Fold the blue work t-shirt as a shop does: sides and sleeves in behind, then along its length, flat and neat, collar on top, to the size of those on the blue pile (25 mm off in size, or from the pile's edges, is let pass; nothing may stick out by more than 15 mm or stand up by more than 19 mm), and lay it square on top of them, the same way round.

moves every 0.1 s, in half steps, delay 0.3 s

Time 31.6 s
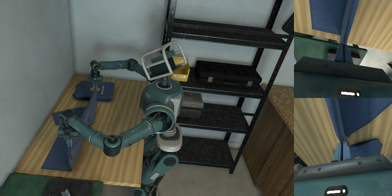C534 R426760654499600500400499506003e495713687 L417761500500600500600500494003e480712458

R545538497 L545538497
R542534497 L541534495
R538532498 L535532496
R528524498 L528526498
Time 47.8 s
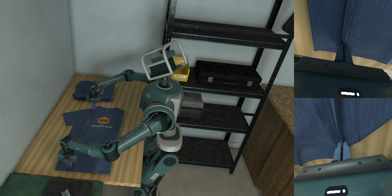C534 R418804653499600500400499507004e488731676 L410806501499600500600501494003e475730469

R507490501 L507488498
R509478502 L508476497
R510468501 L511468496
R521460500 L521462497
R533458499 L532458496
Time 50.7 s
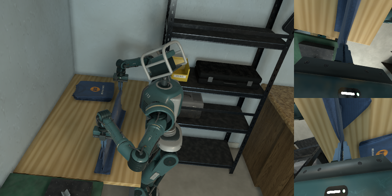C534 R476747651500600500400500507004e528708702 L466748496500600500600500494003e512708438

R513490500 L511490499
L504498498500502500500
R500500500 L500500500
hold
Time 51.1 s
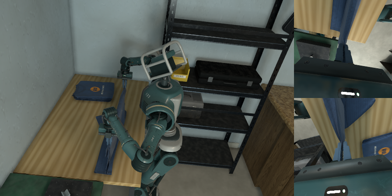C534 R481743651500600500400500507004e532707703 L471745496500600500600500494003e515707437

hold
hold
hold
hold
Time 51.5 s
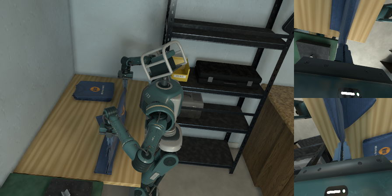C534 R481743650500600500400500507004e531707703 L471745496500600500600500493003e515707437

hold
hold
hold
hold
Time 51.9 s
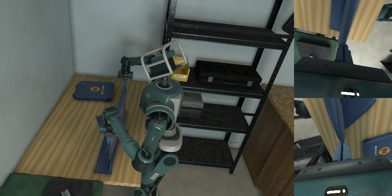C534 R481743650500600500400500507004e531707703 L471745496500600500600500493003e515707437

hold
hold
hold
hold
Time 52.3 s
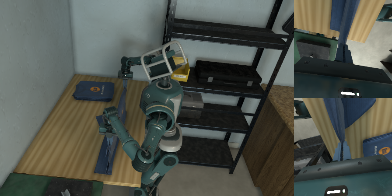C534 R481743650500600500400500507004e531707703 L471745496500600500600500493003e515707437

hold
R494508500 L493508499
R486518501 L486518501
R477528502 L477528502
R472532502 L472532502498500499500
R465536504498500499500 L465536501500500497500
R461538503498500496500 L459538502498500496500
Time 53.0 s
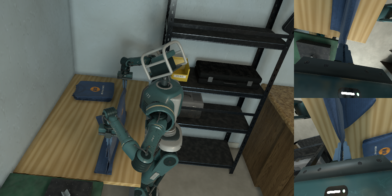C534 R479745650500600500400500507004e530708702 L470747496500600500600500493003e513708437

R459538505500500494500 L459538502500500494500
R458538503501500496500 L458538503500500494500
R458538503500500494500 L458536503500498494500e467504514
R459538505500500494500 L459536502498500496500e467506517
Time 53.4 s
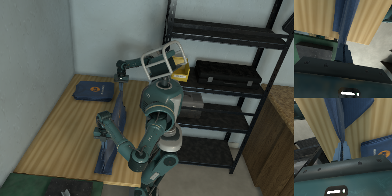C534 R471753651503600499400503507004e524710701 L462755497503600500600497493003e507710439

R458538506500500494500 L459536502498500496500
R458538503501500496500e464508487 L461538503500500494500
R458538503501500496500 L458538503500500494500
R459534505501500496500 L458536503500500494500
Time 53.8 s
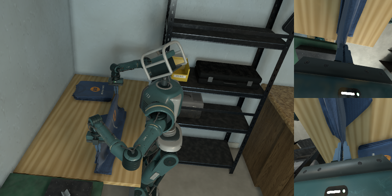C534 R462761652507600499400507507004e516714699 L453763497507600499600493493003e500712443

R462534504500500494500 L462534502
R465532504 L466530503500500497500
R472526502500500497500 L473524501500500497500
R480518502500500497500 L480518502500500497500
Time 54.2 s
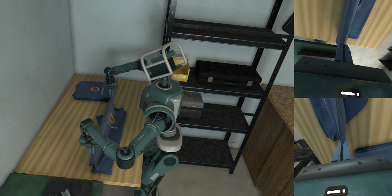C534 R454769652511599499401511506004e508716695 L444771498512599499599488494003e493716447

R489510501 L489510501
hold
hold
hold
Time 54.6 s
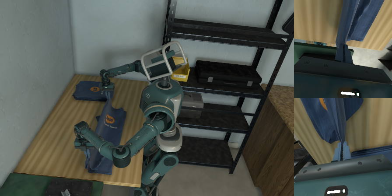C534 R448774653514599499401514506004e504718693 L439775498513599499599486494003e489717450

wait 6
R494506500500500497500 L494506500500500497500
R487512502 L487512500
R480520502501500496500 L479520500500500494500
R475522502501500496500 L475524502500500494500
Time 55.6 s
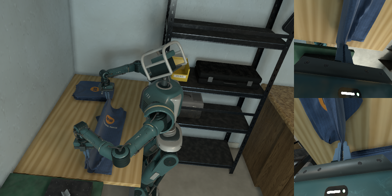C534 R447774653514599499401514506004e504718693 L439776498514599499599486494003e489718451

R469528502500500494500 L469528502500500494500
R468530504500500494500 L466530503500500494500
R468532504500500494500 L466530503500500494500
R468532504501500496500 L466532503498500496500e473508532
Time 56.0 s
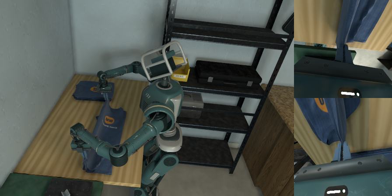C534 R442779653518598499402518506004e499720689 L433781498518598499598482494003e484720455

R466532503 L466532503e473506532
R466532503 L463530503
R466532503 L465532501
R466532503 L466532503
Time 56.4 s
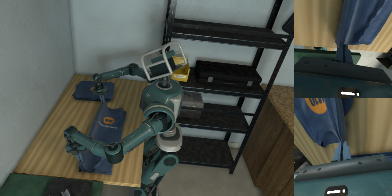C534 R436785653521598499402521506004e493723684 L427787499521598499598479494003e478722461

R467532501 L466532503
R469532502 L465532504
R468532504 L465532504
R466532503500500503500 L463530503500500503500
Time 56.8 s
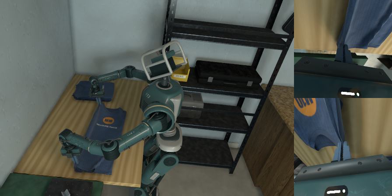C534 R429792654521598499402521506004e487726678 L420793499521598499598479494003e474725468

R467528501502500507500 L465528501499500507500
R472524502502500510500 L466524503499500510500
R477518502501500508500 L473520503501500508500
R483514501499500507500 L479514503502500507500
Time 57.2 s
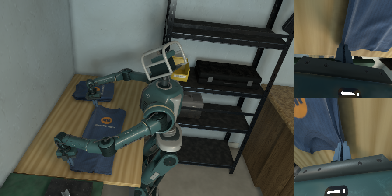C534 R422798654520598499402520506004e483729671 L412800500520598499598480494003e470728477

L489508501
R497502500
hold
hold
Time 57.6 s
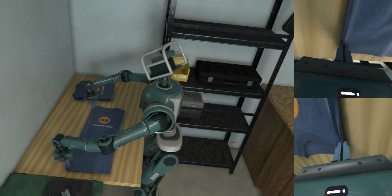C534 R418802654514599499401514506004e482730670 L407804501514599500599486494003e468730480

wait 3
R496500502502500504510 L494500500499500504510
R490500502501500508519 L490500499499500507520
R489500501501500511500 L487500500501500508500
R487500500501500508516 L487500502502500510520
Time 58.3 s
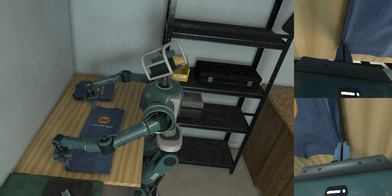C534 R417802654513599499401513506009e482730670 L406804501513599499599487494005e469730480

R487500500501500508500 L487500502501500511500
R487500500499500510512 L489500501499500510512
R489500501501500511500 L489500498501500508500
R490500502501500508507 L489500501501500508507
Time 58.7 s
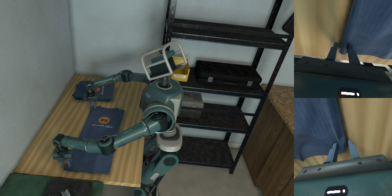C534 R415802654506600499400506507034e483730671 L404804501506600500600494494034e469730478

R494500500 L493500502500500506500
R497496500500500503500 L497496500
R498484499 L500484500
R500468500 L500468500
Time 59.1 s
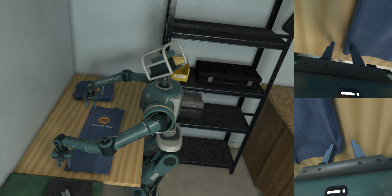C534 R413802654500600500400500507049e484730672 L402804501500600500600500494050e470730477

R503450500 L503450500e503472481
R508436497 L507434501e505466475
R522420487 L518420510e506460471
R537410479 L527410518
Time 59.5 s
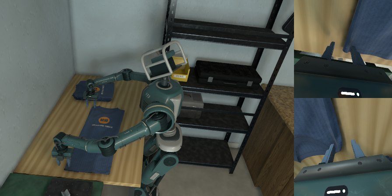C534 R413796654500600500400500507049e485727674 L402798501500600500600500494050e470727475

R550410466 L533410526500500500500
R556418459 L535418533
R550438464500500497500 L531438532
R535458472 L522458524
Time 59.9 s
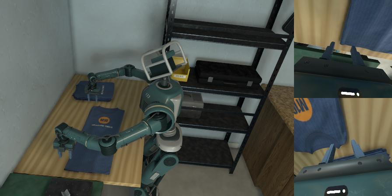C534 R420778650499600500400499507049e489720681 L407780504500600500600500494050e472719468

R517480483 L511480515
R508494494
hold
R500500500
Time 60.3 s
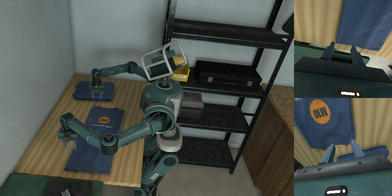C534 R428768644500600500400500507049e492717684 L411770510500600500600500494050e473715466

hold
R498500496497500500500
R498502487494502500500e500496500 L500500500
R497504476490506502500e500496500
R498502462485508503500e498500499
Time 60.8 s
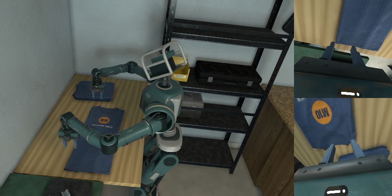C534 R428768644500600500400500507049e492717684 L412770510500600500600500494050e473715467

R497502448479512500500e497500497
R498498435473516501500e497500497
R497494421466520500500e495500496
R499490409462524499500e495500496
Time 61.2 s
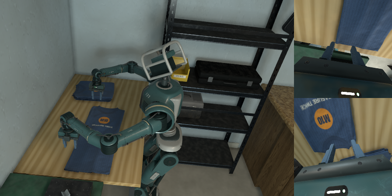C534 R428769636499599489401500512049e491717684 L412770510500600500600500494050e473715467

R498486401457528495500e494500495
R499476394452534488500e491500492
R500464389446538483500e491500492
R501454385443542477500e492502493
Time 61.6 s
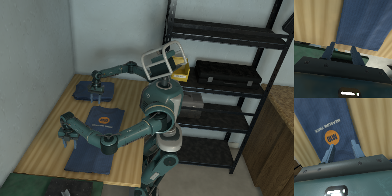C534 R428767618497593463404508528049e490717683 L412770510500600500600500494050e473715467

R497444387441546470500e494506492
R495436393438550462500e492508491
R488428400434554454500e492500493
R481426412435556444500e492500493
